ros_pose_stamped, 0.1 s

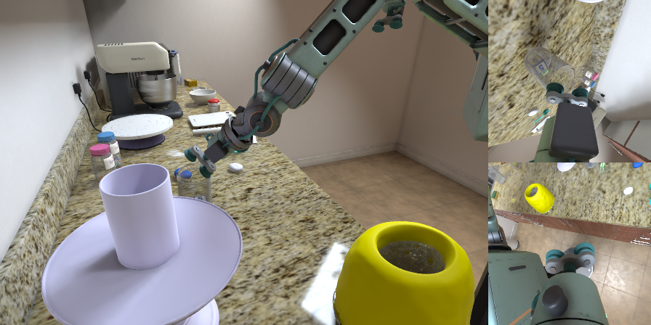R 379 -15 1335, 2 63 -77, 94 -28 -21, 40. L 680 508 1088, 76 14 -64, 63 12 77, 0. Camera 313 994 1384, 41 -80 -44, -89 -45 -2
right_pose: {position: {x: 0.3791, y: -0.0147, z: 1.3354}, orientation: {x: -0.776, y: -0.534, z: -0.198, w: 0.271}}
right_gripper: {position: 0.0400}
left_pose: {position: {x: 0.6799, y: 0.5077, z: 1.0884}, orientation: {x: 0.578, y: 0.697, z: 0.326, w: 0.272}}
left_gripper: {position: 0.0000}

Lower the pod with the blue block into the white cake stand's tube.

right_pose: {position: {x: 0.3782, y: -0.0152, z: 1.3356}, orientation: {x: -0.776, y: -0.534, z: -0.199, w: 0.271}}
left_pose: {position: {x: 0.6772, y: 0.5138, z: 1.1351}, orientation: {x: 0.579, y: 0.691, z: 0.332, w: 0.277}}
